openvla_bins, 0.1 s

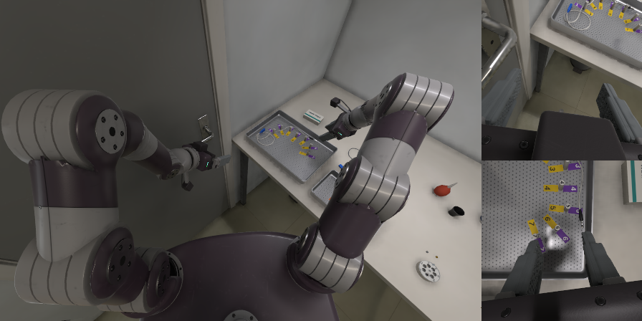R 347 -112 814, -25 17 95, 58 -76 29, 48. L -89 -27 700, 46 -16 87, 84 41 -36, 94. Camera 755, 0 -56 -83

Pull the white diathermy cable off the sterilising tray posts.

124 121 144 128 128 139 120 128 128 128 128 128 128 255
